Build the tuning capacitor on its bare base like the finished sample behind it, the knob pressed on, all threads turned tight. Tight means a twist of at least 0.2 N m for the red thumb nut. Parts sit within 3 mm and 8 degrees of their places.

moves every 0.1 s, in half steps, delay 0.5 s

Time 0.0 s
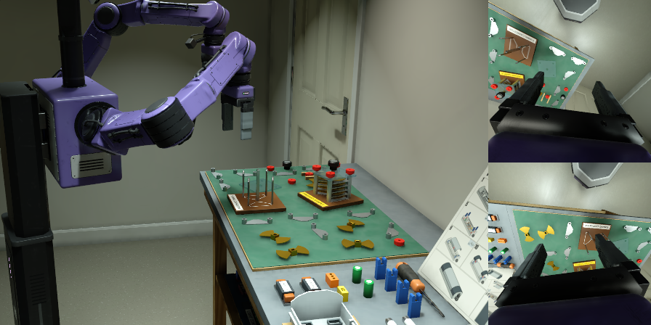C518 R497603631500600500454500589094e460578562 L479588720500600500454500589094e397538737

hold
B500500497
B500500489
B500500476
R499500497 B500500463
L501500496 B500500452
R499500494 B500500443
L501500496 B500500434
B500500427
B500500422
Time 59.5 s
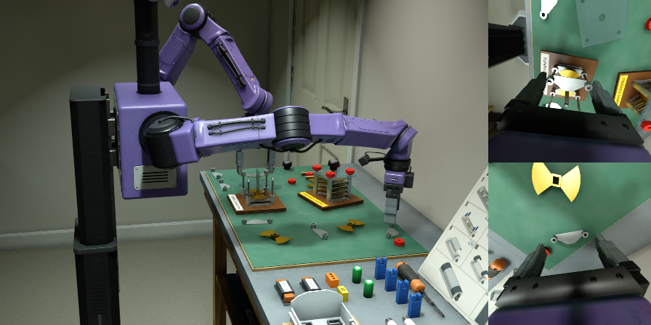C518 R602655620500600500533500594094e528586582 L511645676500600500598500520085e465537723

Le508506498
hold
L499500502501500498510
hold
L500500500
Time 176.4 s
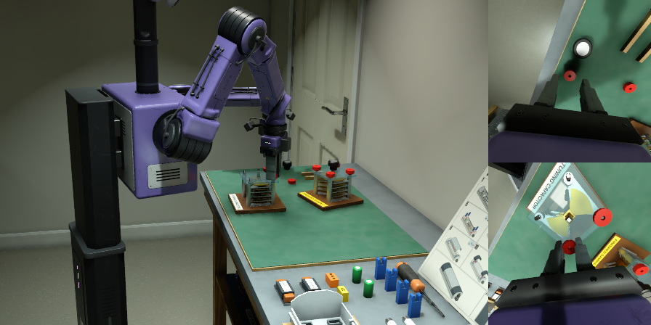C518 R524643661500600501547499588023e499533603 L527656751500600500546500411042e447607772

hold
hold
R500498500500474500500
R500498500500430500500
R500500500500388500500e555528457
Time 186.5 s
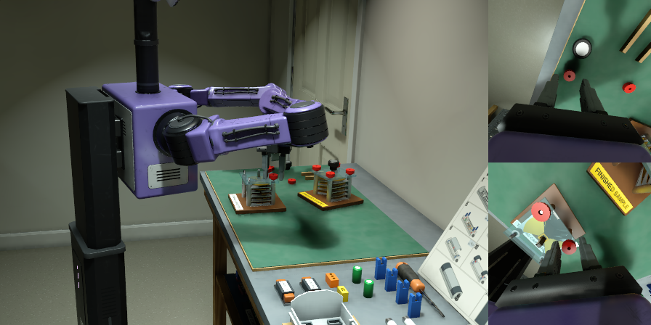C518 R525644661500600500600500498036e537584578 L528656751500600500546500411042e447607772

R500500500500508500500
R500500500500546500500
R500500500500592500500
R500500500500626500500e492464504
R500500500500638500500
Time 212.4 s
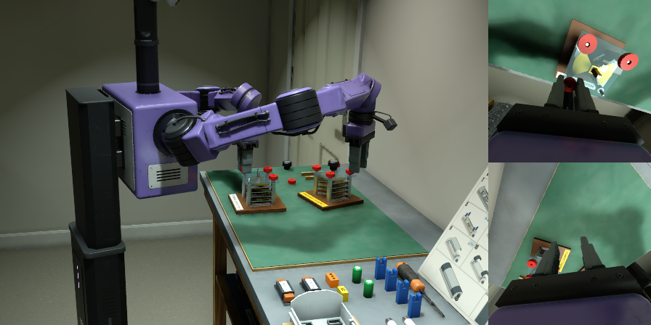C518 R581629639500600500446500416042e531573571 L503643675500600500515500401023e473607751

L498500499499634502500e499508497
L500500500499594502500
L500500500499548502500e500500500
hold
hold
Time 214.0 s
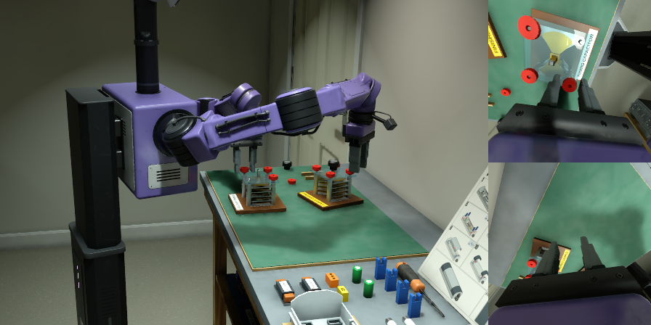C518 R581629639500600500446500416042e531573571 L503643675500600500403500476036e473614748

L500500500500360500500
L500500500500360500500e496440507
L500500500500360500500
L500498500500362500500e493440503
L500498500500362500500
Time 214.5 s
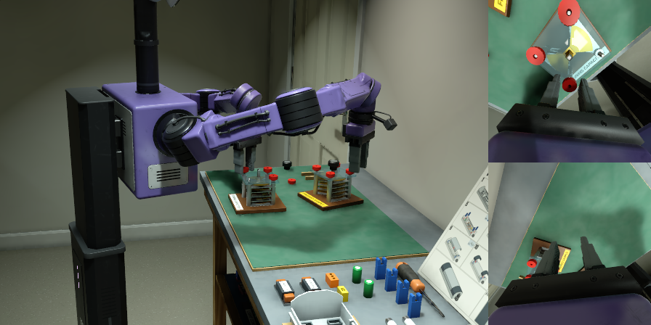C518 R581629639500600500446500416042e531573571 L503643675500600500445500416036e473603751

L500498500500362500500e491442499
L500500500500360500500
L500500500500360500500e489440491
L500500500500362500500
L498498499500362500500e488440485
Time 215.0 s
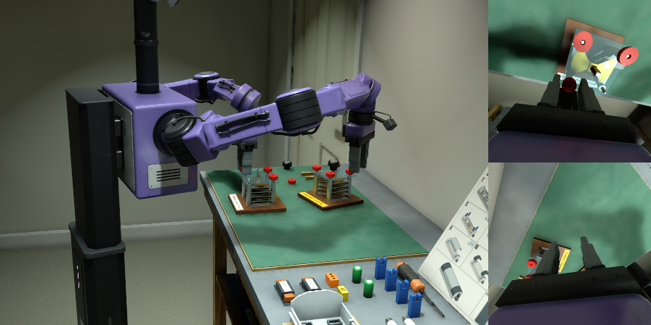C518 R581629639500600500446500416042e531573571 L503643675500600500546500411036e471589752

L499498502500362500500
L497498501500360500500e486442481
L499500502500360500500
L500500500500362500500e483440472
L500500500500362500500
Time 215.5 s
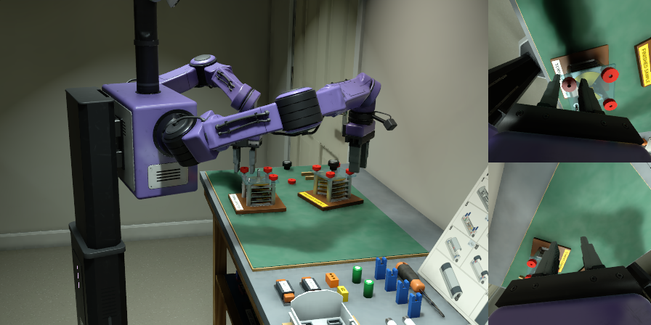C518 R581629639500600500446500416042e531573571 L503644675500600500600500497036e469575750

L500498500500362500500e480440465
L500498500500360500500
L500498500500360500500e477444458
L500500500500360500500
L500500500498362499500e474446449
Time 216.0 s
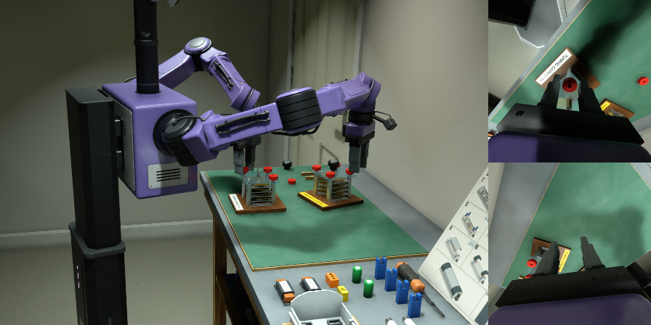C518 R581629639500600500446500416042e531573571 L503644675500600500552500585036e465561744

L500500500498370499500
L500500500500408500500
L500500500500454500477
hold
hold
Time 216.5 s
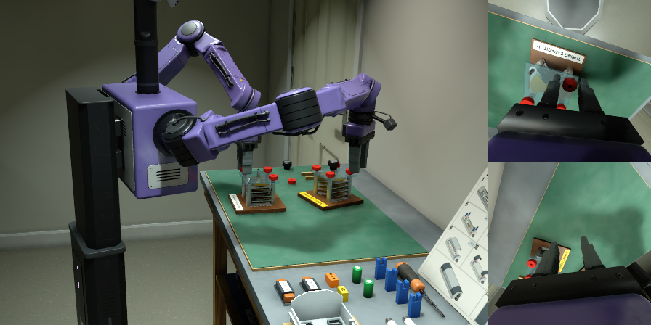C518 R581629639500600500446500416042e531573571 L503643675500600500451499587036e460548734

hold
L500500500500508500500
L500500500500546500500e513522528
L500500500500592500500
L500500500500626500500e528556559
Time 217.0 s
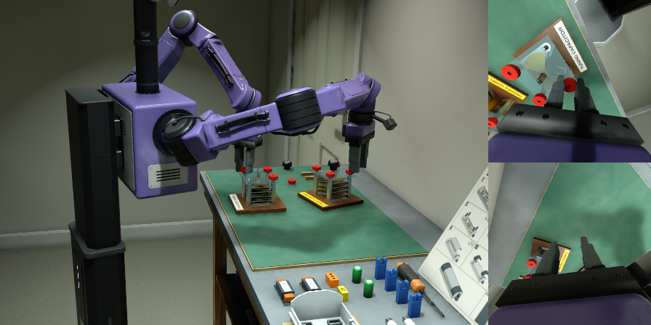C518 R581629639500600500446500416042e531573571 L503643675500600500414500552023e457543728

L500500500500638500500
L500500500499640502500e527564557
L501500498499640502500
L501500498499640502500e525568545
L501500498499638502500
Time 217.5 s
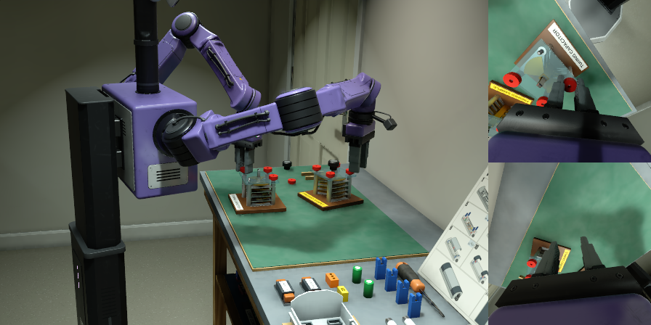C518 R581629639500600500446500416042e531573571 L503643675500600501436499577023e460548734

L501500498499638502500e519568537
L501500498500638500500
L501500498500640500500e517568528
L501500498500640500500
L499500497500640500500e516568520
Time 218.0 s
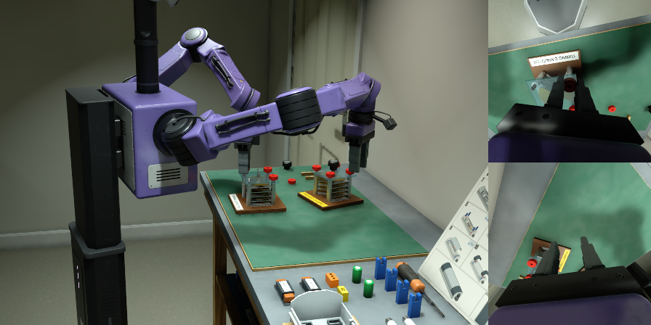C518 R581629639500600500446500416042e531573571 L503644675500600500536500593023e465562745

L499500497500640500500
L499500497500640500500e513568513
L499500497500640500500
L499500497499638502500e511566505
L499500497499640502500e508568506
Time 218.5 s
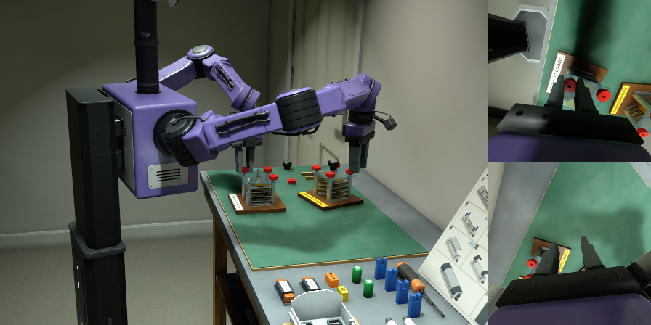C518 R581629639500600500446500416042e531573571 L503644675500600501599500515023e469576750

L499500497499640502500
L499500497499640502500e507568500
L498500499500638500500
L498500499500638500500e503564495
L498500499500640500500e503562492
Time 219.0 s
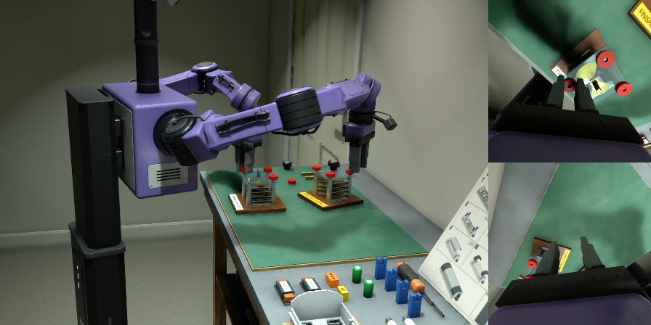C518 R581629639500600500446500416042e531573571 L503644675500600501562500421023e471590752

L498500499500640500500e504566483
L498500499500640500500
L499500497500632500500e502560479
L499500497500592500500
L499500497500548500500
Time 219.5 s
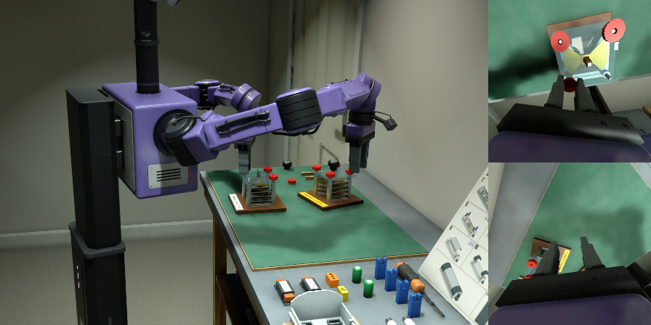C518 R581629639500600500446500416042e531573571 L504644675500600500462500407023e472603752

hold
hold
hold
L499500497500498500513
hold
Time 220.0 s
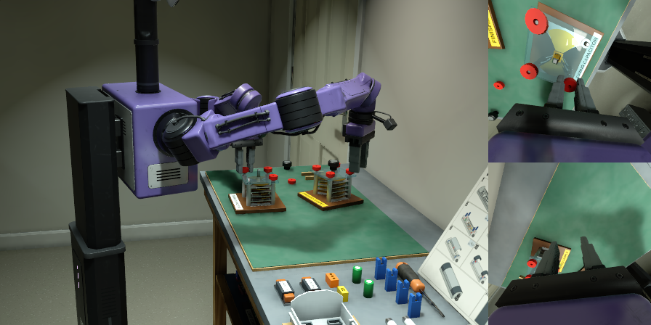C518 R581629639500600500446500416042e531573571 L503644675500600500404500474023e472614749

hold
hold
L499498502500492500500
L499498502500454500500
L500500500500408500500e500460514
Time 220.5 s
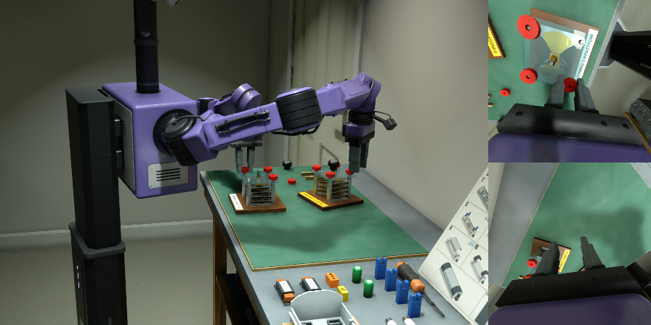C518 R581629639500600500446500416042e531573571 L503644675500600500403500477036e473614749

L500500500500374500500
L498500499500362500500e498446513
L500498500500362500500
L498500499500362500500
L500500500500362500500e494438508
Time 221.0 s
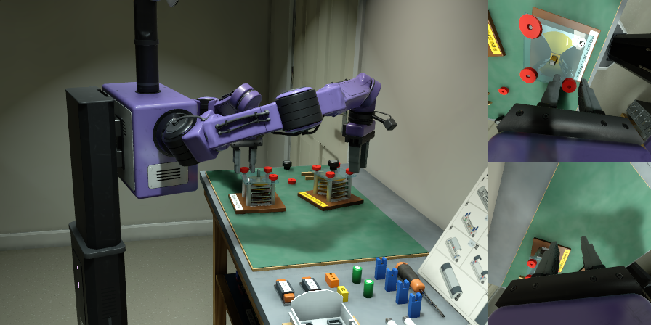C518 R581629639500600500446500416042e531573571 L503644675500600500407500463036e473611750

L500500500500360500500
L500498500500360500500e493444503
L500496500500360500500
L499498502500362500500e493440496
L499502502500362500500
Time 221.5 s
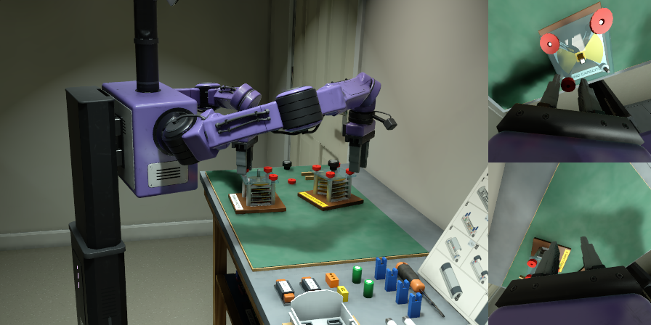C518 R581629639500600500446500416042e531572571 L503644675500600500484500401036e472597752

L500500500500362500500e490442493
L500500500500360500500
L498498499500360500500e488442485
L500498500500362500500
L498500499500362500500e486442481
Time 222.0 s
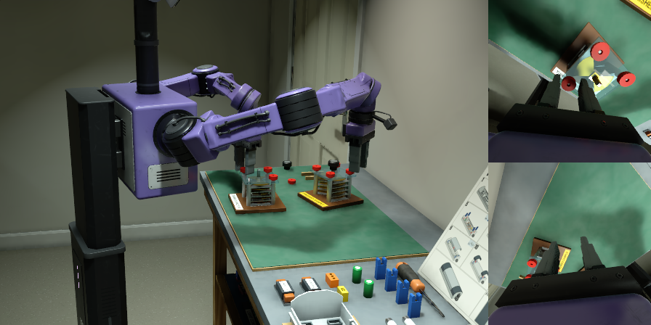C518 R581629639500600500446500416042e531573571 L503644675500600500578500438036e470584752

L500500500500362500500
L500500500500360500500e484440473
L500498500500360500500
L500498500500360500500e479440467
L500498500500362500500
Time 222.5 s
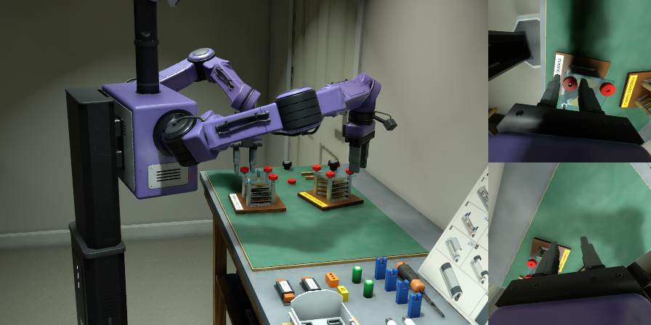C518 R581629639500600500446500416042e531573571 L503644675500600500593500538036e468570748

L500500500500362500500e477442458
L500500500500362500500
L500500500500362500500e474444449
L500498500500368500500
L500498500500408500500
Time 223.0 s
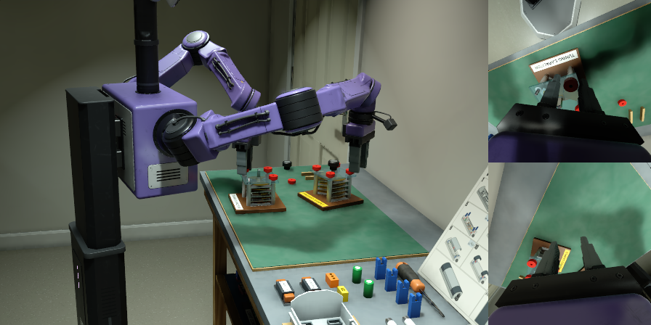C518 R581629639500600500446500416042e531573571 L503644675500600500512500599036e464556741

L500500500500452500477
L499500502
hold
hold
L502500501498510499500e504508512
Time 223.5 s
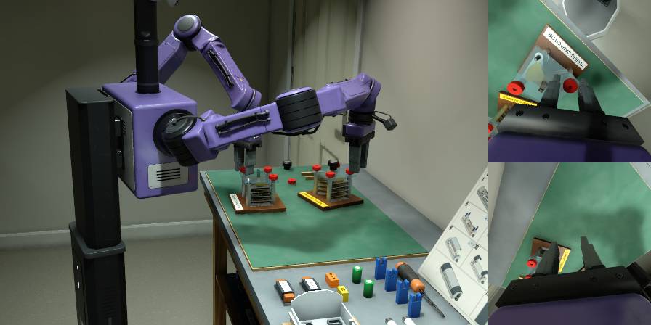C518 R581629639500600500446500416042e531573571 L503644675500600500421500562036e458544729

L500500500498548499500
L500500500498594499500e521542548
L501500498498626499500
L503500499498638499500e528564559
L503500499498640499500
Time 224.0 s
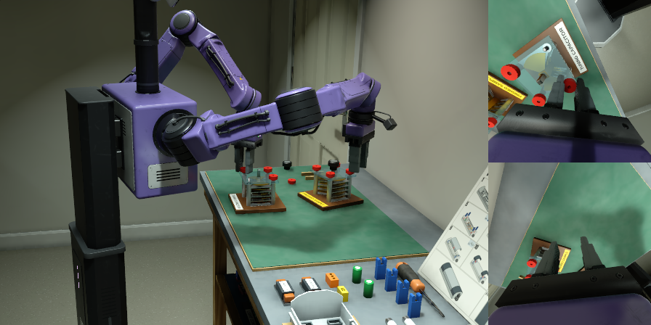C518 R581629639500600500446500416042e531573571 L503644675499600500414499551023e458543729

L504500498498640499500e527568549
L502500497499640502500
L503500495499640502500e525568538
L503500495499640502500
L505500496498640499500e519572532
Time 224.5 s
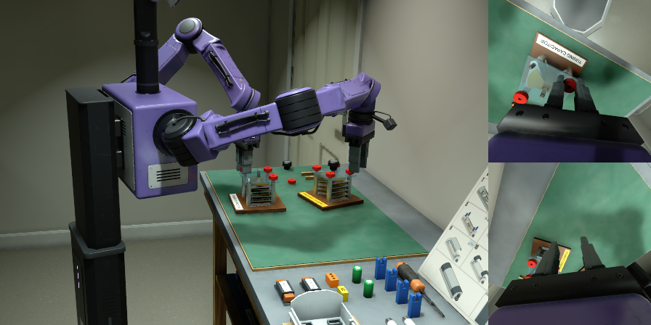C518 R581629639500600500446500416042e531573571 L503644675500600501473499596023e462554739

L505500496498640499500
L504500498498640499500e517574526
L504500498497640501500
L502500497499640502500e514572519
L502500497499642502500
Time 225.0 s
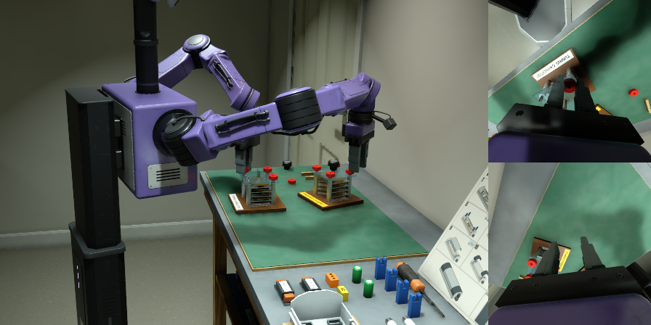C518 R581629639500600500446500416042e531573571 L503644675500600501570500571023e467567747

L501500496499642502500e512566508
L501500498499640502500
L499500497500640500500e508568506
L498500499500640500500
L498500499500640500500e508570498
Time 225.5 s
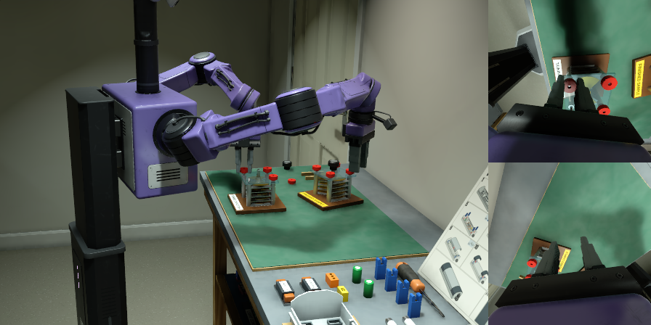C518 R581629639500600500446500416042e531573571 L503644675500600501597500474023e470582752

L498500499500640500500
L498500499499640502500e503566495
L497500501500640500500
L499500502500640500500e503564485
L499500502500638500500
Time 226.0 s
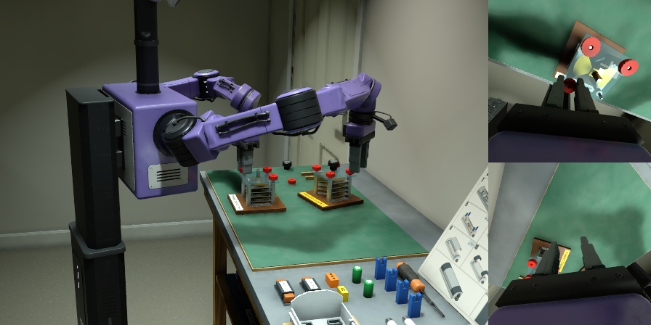C518 R581629639500600500446500416042e531573571 L504644675500600500524500403023e472595752

L499500502500630500500e499562483
L500500500500592500500
L500500500500548500500
hold
hold
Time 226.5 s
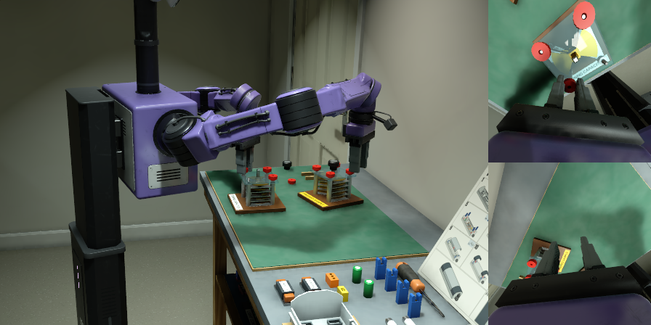C518 R581629639500600500446500416042e531573571 L503644675500600500427500432023e472609750

hold
L500500500500500500513
hold
hold
L500500500
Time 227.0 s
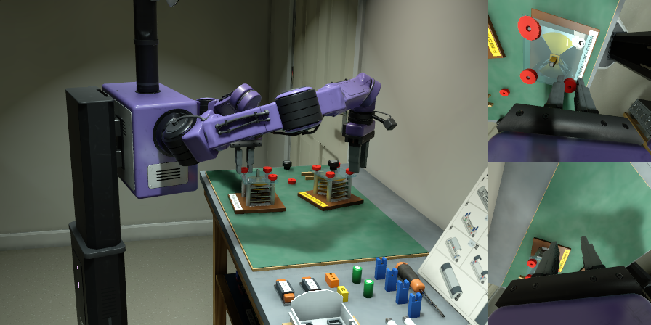C518 R581629639500600500446500416042e531573571 L503644675500600500403500477023e472615749

L500500500500474500500
L500500500500430500500
L500500500500388500500e501452513
L500500500500366500500
L500498500500362500500e499444512
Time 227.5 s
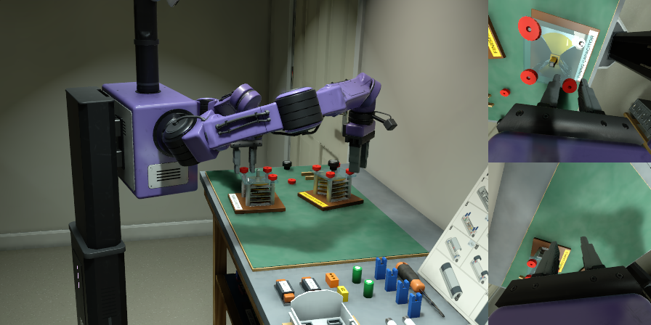C518 R581629639500600500446500416042e531573571 L503644675500600500403500477036e472615749

L500498500500360500500
L500498500498360499500e495442511
L500500500498360499500
L500500500500362500500e494442506
L500500500499362502500
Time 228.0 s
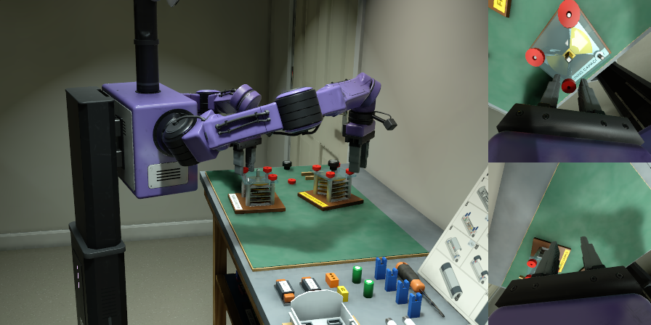C518 R581629639500600500446500416042e531573571 L503644675500600500445500416036e473605751

L500498500499362502500e492438497
L500498500500360500500e491436496
L498498499500360500500
L498500499500362500500e491438489
L500498500500362500500e489440488
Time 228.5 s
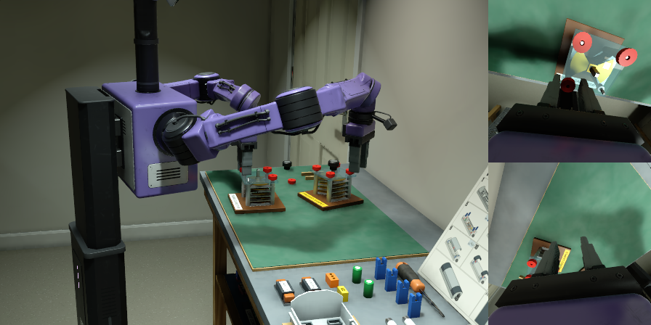C518 R581629639500600500446500416042e531573571 L503644675500600500546500411036e472591752

L499500502500362500500
L499500502500360500500e486438481
L500500500500360500500
L500498500500360500500e485442476
L500498500500362500500
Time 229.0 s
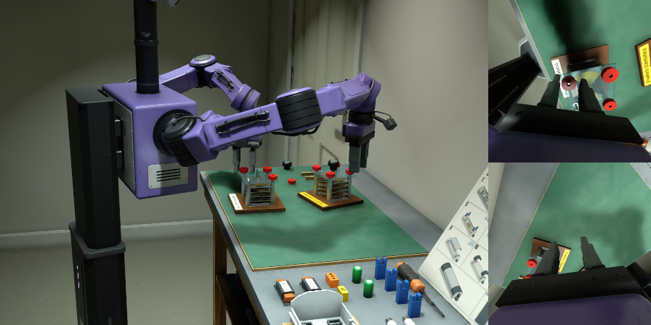C518 R581629639500600500446500416042e531573571 L503644675500600500600500496036e469577751

L500500500500362500500e481442468
L500500500500362500500
L498500499500362500500e477440458
L500498500500362500500
L500498500500360500500e475444452
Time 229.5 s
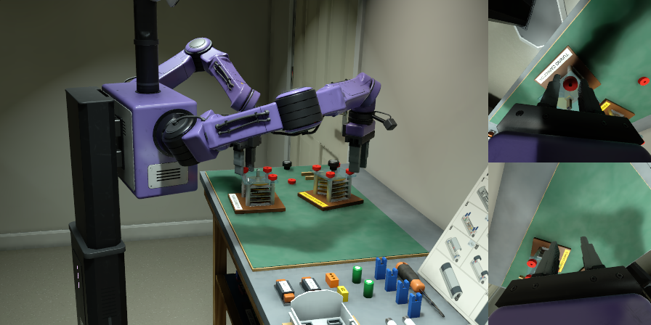C518 R581629639500600500446500416042e531573571 L503644675500600500552500586036e466563745

L500498500500360500500
L500500500498386499500
L500500500498432499500
L499500502500474500477e496492495
hold
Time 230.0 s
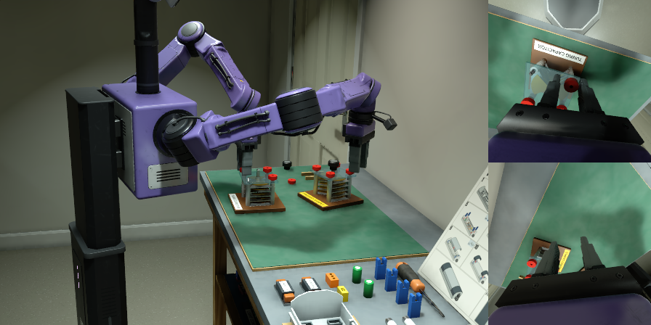C518 R581629639500600500446500416042e531573571 L503644675500600501451499587036e461550735

L502500501500500500500
hold
L503500499498526499500
L503500499498572499500e514528533
L503500499498614499500e523546552
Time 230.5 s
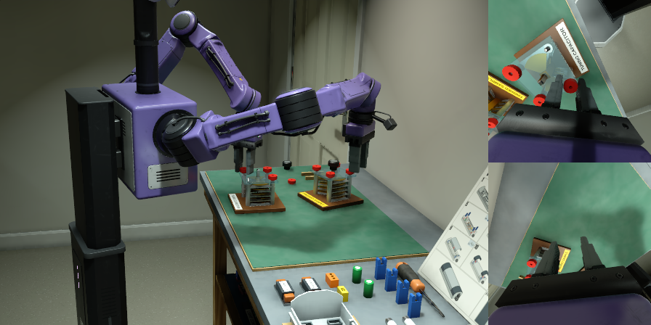C518 R581629639500600500446500416042e531573571 L503644675500600500414499552023e458544729

L504500498498634499500e529560558
L504500498498640499500
L504500498500642500500e526566551
L505500496500642500500
L505500496499642502500e524570543
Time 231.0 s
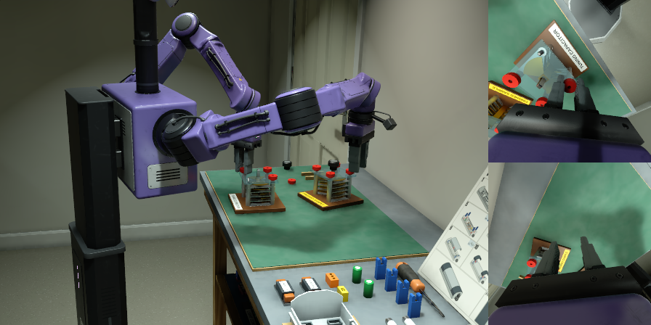C518 R581629639500600500446500416042e531573571 L503644675500600500436499577023e460547734

L505500496497642501500
L505500496497642501500e520572535
L507500497498642499500
L507500497498642499500e518572524
L507500497498642499500
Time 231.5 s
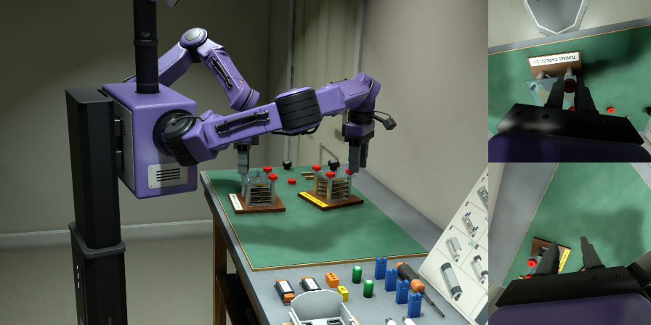C518 R581629639500600500446500416042e531573571 L503644675500600501534499594023e465560744

L505500496498642499500e516570516
L505500496500642500500e514568514
L505500496500642500500
L504500498500642500500e511570509
L503500499500642500500
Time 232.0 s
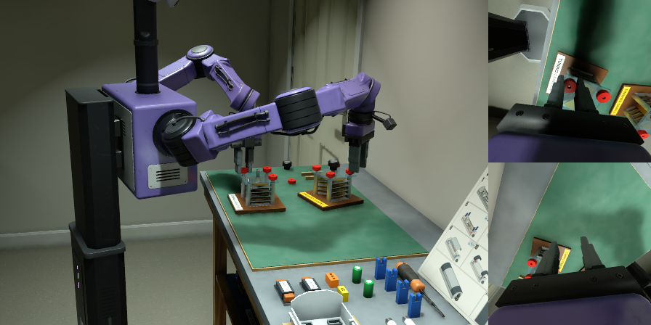C518 R581629639500600500446500416042e531573571 L503644675500600500599500516023e469575750

L503500499500642500500e508570503
L501500498500642500500
L501500498500640500500e507564497
L500500500500640500500e506564492
L500500500500640500500
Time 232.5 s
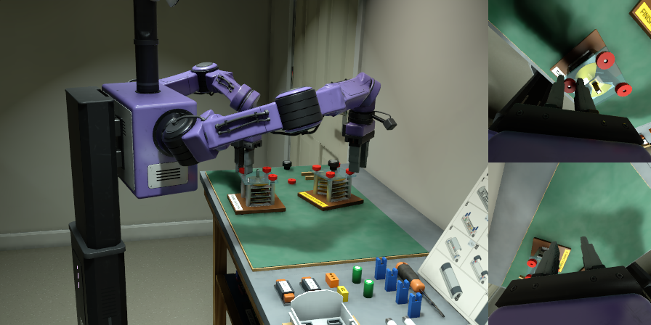C518 R581629639500600500446500416042e531573571 L503644675500600500563500422023e471589752

L500500500500640500500e501566491
L500500500500640500500
L500500500500640500500e501566481
L502500501500614500500
L500500500500570500500
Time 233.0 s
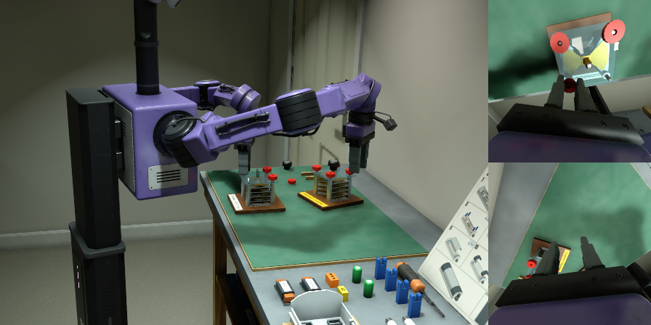C518 R581629639500600500446500416042e531573571 L503644675500600500462500407023e472602752

hold
hold
hold
L502500501500500500513
hold
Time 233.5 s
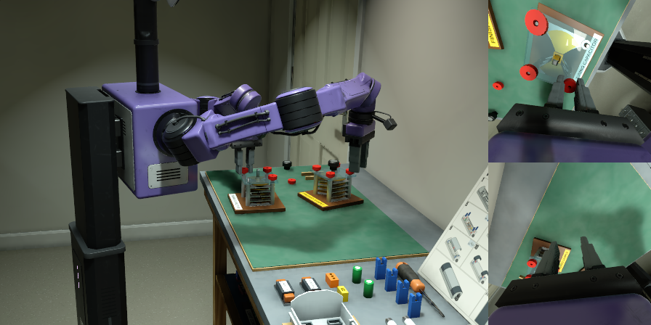C518 R581629639500600500446500416042e531573571 L503644675500600500404500474023e472614749

hold
hold
L498500499500492500500
L498500499500452500500
L500498500500408500500e501460513
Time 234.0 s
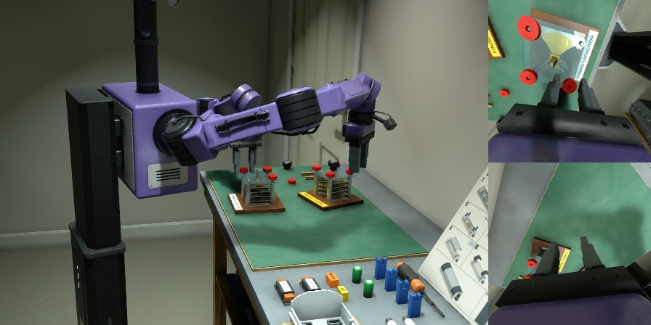C518 R581629639500600500446500416042e531573571 L503644675500600500403500477036e472614749

L500498500500374500500
L500498500500362500500e499444516
L500500500500360500500
L500500500500360500500e496442509
L500500500500362500500
